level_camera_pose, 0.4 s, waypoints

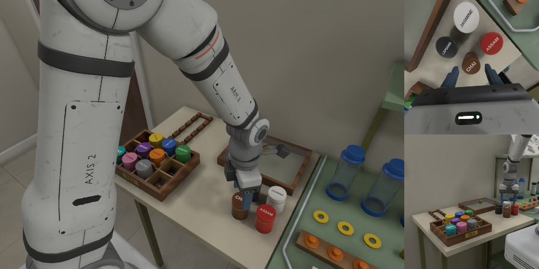R 79 541 415, 0 100 0, 17 0 -98, 62. Base. Camera 627, -3 63 78, 100 5 0
R520635354500600500517500402062 B500500500

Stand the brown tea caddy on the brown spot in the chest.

R520641354499600500518500402062 B500500499
